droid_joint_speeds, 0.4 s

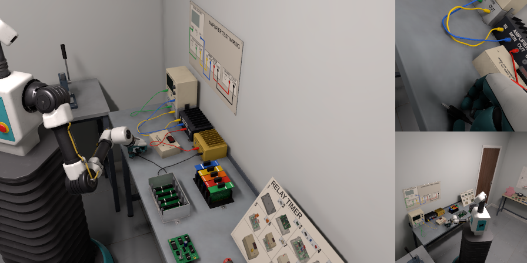R joints -20 20 116 3 -61 28, 345 -334 -1, -1 0 -100, 97 -26 -1, 7, tips 17 31 106, 18 63 107, 6 43 73, -10 40 65, -21 39 59. Torso joints 451. Base. Camera -991 -1008 1207, 79 21 -58, 28 -96 3

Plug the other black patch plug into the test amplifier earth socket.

[0.01, -0.02, -0.05, -0.01, 0.04, -0.02, 0.99, 0.000, 0.007, 0.004, 0.000, -0.006, 0.003, -0.001, 0.000, 0.005, 0.001, 0.000, 0.005, 0.000, 0.000, 0.005, 0.000, 0.000, 0.000, 0.000]
